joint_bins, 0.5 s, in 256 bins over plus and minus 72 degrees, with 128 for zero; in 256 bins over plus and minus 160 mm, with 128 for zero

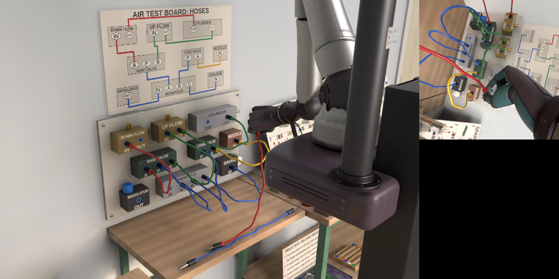R joints 31 45 -6 133 -41 -64 -63, 468 -173 1150, 64 -53 -56, 63 77 0, 2, tips 15 35 124, 16 59 125, 6 45 63, -10 43 56, -22 42 51. Torso joints 965. Base. Camera -405 790 1604, 71 -61 -35, -66 -75 0

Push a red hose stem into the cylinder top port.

126 126 129 104 74 142 169 1 128 128 128 128 128 128 128 128 128 128 128 128 128 128 128 128 128 128 128
